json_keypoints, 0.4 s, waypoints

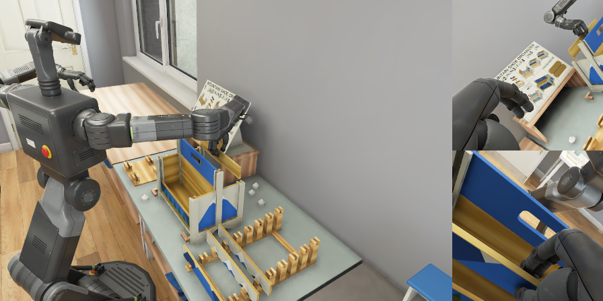R 432 -386 1049, -1 -1 -100, -92 39 1, 4, tips 15 36 124, 23 55 125, 6 55 125, -9 40 60, -19 36 57. L 336 355 1183, 25 -43 -87, -43 76 -50, 60, tips 15 -9 124, 24 -84 125, 6 -84 125, -10 -40 66, -21 -39 60. Base. Camera -533 -1043 1719, 73 47 -49, 56 -83 4
{"right": {"points": [433.3, -384.6, 1169.0, 442.7, -390.6, 1048.9, 420.9, -381.4, 1049.1], "thumb": [15.1, 36.4, 123.8], "index": [23.0, 55.0, 125.4], "middle": [5.6, 55.0, 124.9], "ring": [-9.5, 40.3, 60.2], "little": [-19.2, 36.4, 56.9]}, "left": {"points": [305.8, 406.4, 1287.3, 318.5, 385.0, 1163.3, 352.7, 324.7, 1203.0], "thumb": [15.0, -9.1, 124.2], "index": [23.9, -84.0, 125.3], "middle": [6.2, -83.9, 125.0], "ring": [-9.5, -40.0, 66.4], "little": [-21.3, -39.1, 59.7]}, "base": [0.0, 0.0, 0.000]}

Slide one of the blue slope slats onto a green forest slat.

{"right": {"points": [433.5, -385.1, 1100.9, 441.3, -390.3, 980.9, 422.9, -382.6, 981.0], "thumb": [17.1, 55.3, 116.7], "index": [21.1, 44.2, 121.2], "middle": [5.0, 44.7, 119.9], "ring": [-9.7, 40.5, 59.6], "little": [-18.5, 36.4, 56.7]}, "left": {"points": [305.8, 406.4, 1287.3, 318.8, 384.9, 1163.4, 352.7, 324.9, 1202.8], "thumb": [15.2, -9.6, 124.2], "index": [23.8, -84.2, 125.3], "middle": [6.2, -84.0, 125.0], "ring": [-9.5, -40.0, 66.5], "little": [-20.9, -38.4, 58.9]}}
